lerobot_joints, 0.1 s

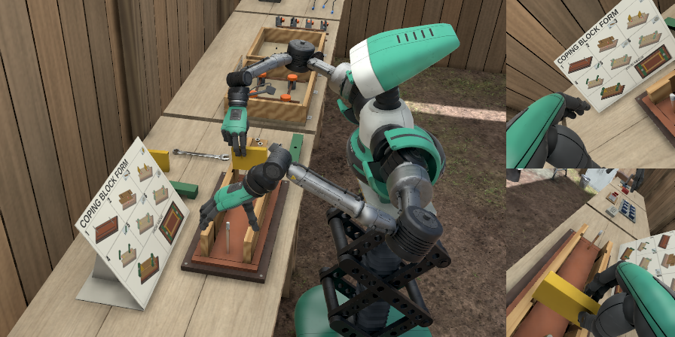R joints 107 54 -92 107 118 -62 -26, 449 -87 192, -10 3 -99, 24 97 1, 13, tips 16 31 124, 23 59 125, 6 58 125, -10 43 56, -22 42 51. L joints 123 82 -93 103 94 -75 8, 497 374 281, 0 0 -100, -97 25 0, 96, tips 15 12 123, 21 -106 124, 4 -106 125, -13 -107 122, -28 -104 102. Torso joints 247. Base. Camera 526 1413 1148, -6 -82 -56, -100 6 3
{"right_j1.pos": 106.6, "right_j2.pos": 54.4, "right_j3.pos": -91.9, "right_j4.pos": 107.2, "right_j5.pos": 117.9, "right_j6.pos": -61.8, "right_j7.pos": -25.7, "right_grip.pos": 14, "right_thumb_x.pos": 15.5, "right_thumb_y.pos": 30.7, "right_thumb_z.pos": 124.1, "right_index_x.pos": 23.2, "right_index_y.pos": 58.8, "right_index_z.pos": 125.4, "right_middle_x.pos": 6.1, "right_middle_y.pos": 58.5, "right_middle_z.pos": 125.4, "right_ring_x.pos": -9.9, "right_ring_y.pos": 43.2, "right_ring_z.pos": 55.6, "right_little_x.pos": -21.9, "right_little_y.pos": 42.1, "right_little_z.pos": 50.7, "left_j1.pos": 122.7, "left_j2.pos": 82.1, "left_j3.pos": -92.8, "left_j4.pos": 103.5, "left_j5.pos": 94.0, "left_j6.pos": -74.5, "left_j7.pos": 8.1, "left_grip.pos": 100, "left_thumb_x.pos": 15.1, "left_thumb_y.pos": 12.0, "left_thumb_z.pos": 123.1, "left_index_x.pos": 21.1, "left_index_y.pos": -105.7, "left_index_z.pos": 124.2, "left_middle_x.pos": 4.0, "left_middle_y.pos": -106.2, "left_middle_z.pos": 125.3, "left_ring_x.pos": -12.5, "left_ring_y.pos": -106.9, "left_ring_z.pos": 121.5, "left_little_x.pos": -28.1, "left_little_y.pos": -104.4, "left_little_z.pos": 102.2, "t1.pos": 247.2, "forward.pos": 0.0, "left.pos": 0.0, "turn_left.pos": 0.0}

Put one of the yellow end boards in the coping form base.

{"right_j1.pos": 105.6, "right_j2.pos": 54.0, "right_j3.pos": -92.0, "right_j4.pos": 106.8, "right_j5.pos": 117.5, "right_j6.pos": -61.4, "right_j7.pos": -26.8, "right_grip.pos": 0, "right_thumb_x.pos": 17.2, "right_thumb_y.pos": 47.9, "right_thumb_z.pos": 118.6, "right_index_x.pos": 21.9, "right_index_y.pos": 50.7, "right_index_z.pos": 122.5, "right_middle_x.pos": 5.7, "right_middle_y.pos": 50.5, "right_middle_z.pos": 122.1, "right_ring_x.pos": -10.0, "right_ring_y.pos": 43.5, "right_ring_z.pos": 55.4, "right_little_x.pos": -21.2, "right_little_y.pos": 41.2, "right_little_z.pos": 51.4, "left_j1.pos": 122.7, "left_j2.pos": 82.2, "left_j3.pos": -92.8, "left_j4.pos": 103.5, "left_j5.pos": 94.0, "left_j6.pos": -74.5, "left_j7.pos": 8.1, "left_grip.pos": 100, "left_thumb_x.pos": 15.1, "left_thumb_y.pos": 12.0, "left_thumb_z.pos": 123.1, "left_index_x.pos": 21.1, "left_index_y.pos": -105.7, "left_index_z.pos": 124.2, "left_middle_x.pos": 4.0, "left_middle_y.pos": -106.2, "left_middle_z.pos": 125.3, "left_ring_x.pos": -12.5, "left_ring_y.pos": -106.9, "left_ring_z.pos": 121.5, "left_little_x.pos": -28.1, "left_little_y.pos": -104.4, "left_little_z.pos": 102.2, "t1.pos": 247.2, "forward.pos": 0.1, "left.pos": 0.0, "turn_left.pos": 0.0}
